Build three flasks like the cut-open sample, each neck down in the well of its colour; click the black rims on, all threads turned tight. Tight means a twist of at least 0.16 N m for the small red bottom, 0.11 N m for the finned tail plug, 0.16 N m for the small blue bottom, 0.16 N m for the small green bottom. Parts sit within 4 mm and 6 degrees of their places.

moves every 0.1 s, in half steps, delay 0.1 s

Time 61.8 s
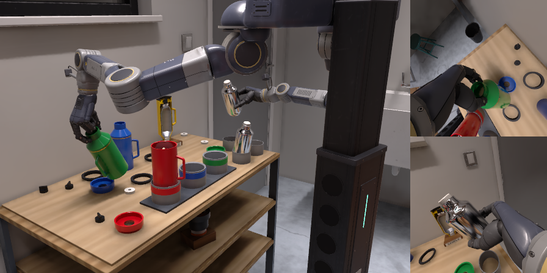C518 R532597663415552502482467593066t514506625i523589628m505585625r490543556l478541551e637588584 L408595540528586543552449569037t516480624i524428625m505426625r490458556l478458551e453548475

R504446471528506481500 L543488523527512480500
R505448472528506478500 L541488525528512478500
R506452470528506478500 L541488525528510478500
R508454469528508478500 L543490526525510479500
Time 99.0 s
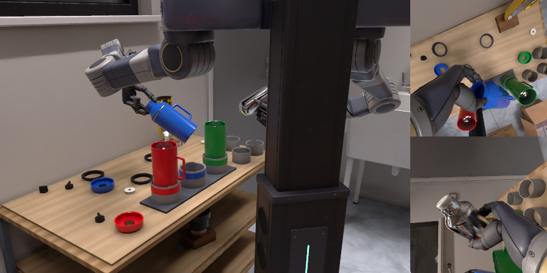C518 R550590616418449526504540591066t514506625i523587626m506587625r490543556l478541551e637566533 L448585589581555482548419466038t515480624i524428625m505427625r490457556l478458551e431545511

R510476483488492534500 L548492480487488466500e504520498
R510478483487492535500 L547494479487490466500
R508480481487492535500 L547494482488490469500
R508480481488492534500 L549494483488488469500
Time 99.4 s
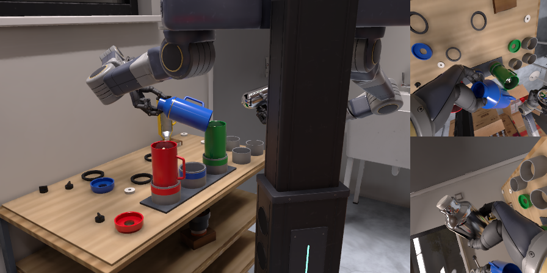C518 R554584612435429528485549586066t515506625i523587626m506587625r490543556l478541551e638567532 L460582585595529486526405480038t515480624i524428625m505427625r490457556l478458551e431550509

R508480481488492534500 L550496484487488466500
R507480483487490532500 L550496484487488466500
R506482482487490532500 L549498486488488469500
R506482482488490534500 L551498487488488469500
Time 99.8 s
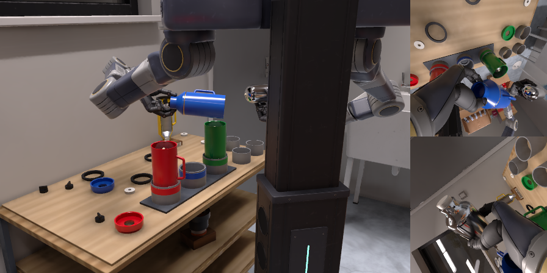C518 R556580608453418532466551579066t515506625i523587626m506587625r490543556l478541551e639568530 L471581582600504493503400491038t515480624i524428625m505427625r490457556l478458551e434560506

R507482483488490534500 L551498490489488467500e517540483
R504482483487490532500 L550500491488488469500
R504484483487488532500 L542500493490488473500
R504484483489490529500 L531500495492490477500
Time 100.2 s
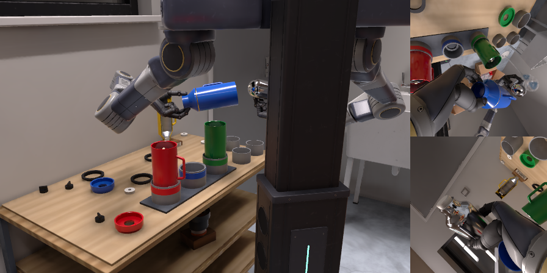C518 R557576605472412538448547571066t515506625i523587626m506587625r490543556l478541551e639570529 L482580581598481504481402500038t515480624i524428625m505427625r490457556l478458551e438569501

R503490490494494518500 L516498494495494487500
L505498496
hold
hold
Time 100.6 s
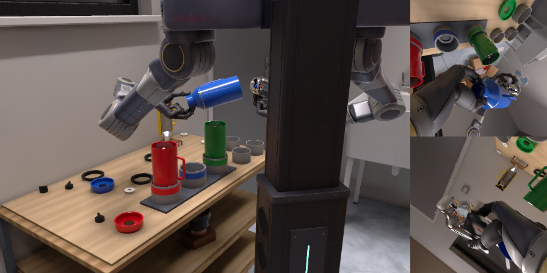C518 R558575604481411540440543567066t515506625i523587626m506587625r490543556l478541551e639571528 L485580581596473508473404502038t515480624i524428625m505427625r490457556l478458551e440574499

hold
L502498497
hold
L501500496
hold
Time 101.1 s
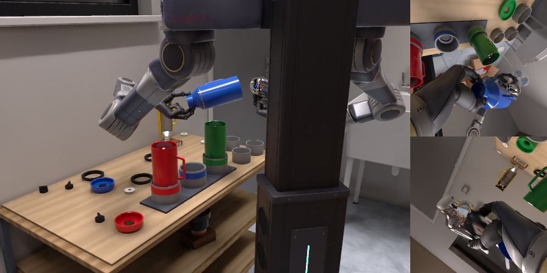C518 R558575604481410540440543567066t515506625i523587626m506587625r490543556l478541551e639571528 L485580581596473508473404502038t515480624i524428625m505427625r490457556l478458551e440574499

hold
L501498498
hold
R502494494497498508500
R503488490491492520500
R503484485488488531500 Lt505452479i496527491
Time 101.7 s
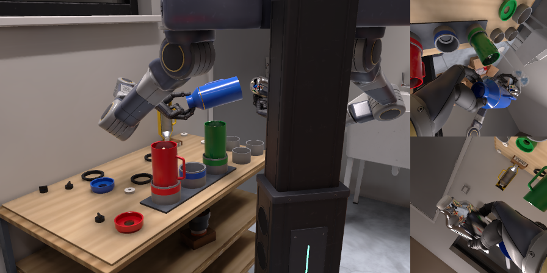C518 R558575604481410541439543567066t515506625i523587626m506587625r490543556l478541551e639571528 L485580581596473508473404502038t515480624i524428625m505427625r490457556l478458551e440574499

R504484483488488534500
R504484483487488532500
R503484485487488532500
R503484485490488532500
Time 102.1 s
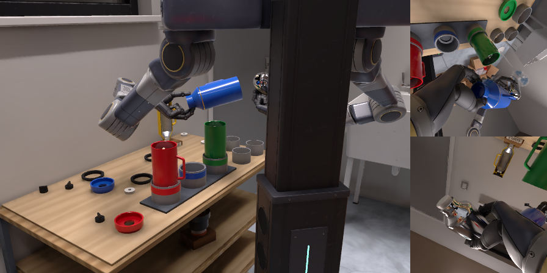C518 R559572601498412548425533558066t515506625i523587626m506587625r490543556l478541551e639572526 L485580581596473508473404502038t515480624i522428625m505427625r490457556l478458551e440574499

R502484484490488532500
R502486484488488534500
R503484485488488534500
R503484485490488532500
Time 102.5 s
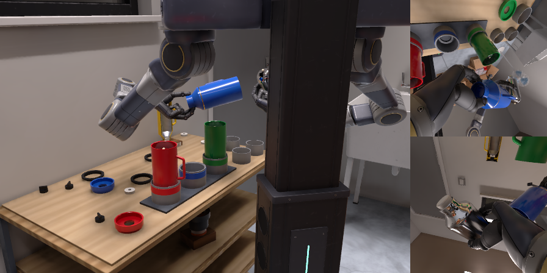C518 R561569598517420558413515546066t515506625i524586626m506587625r490543556l478541551e638574525 L485580581596473508473404502038t515480624i522428625m505427625r490457556l478458551e440574499

R503484485490488532500
R505486486488488534500
R505486486488488534500
R503484485491488533500 Lt504452478m501525490
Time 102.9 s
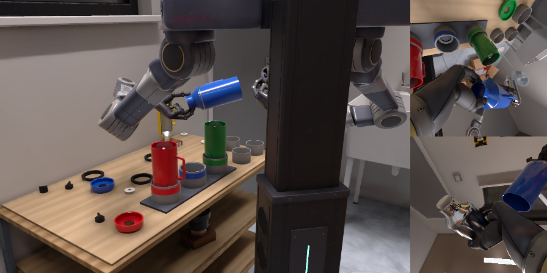C518 R562566596530432567407496537066t515506625i524586626m506587625r490543556l478541551e638575523 L485580581596473508473404502038t515480624i522428625m505427625r490457556l478458551e440574499

R503484485491488533500
R503486485491488533500
R502486487491488533500
R502486487491488533500
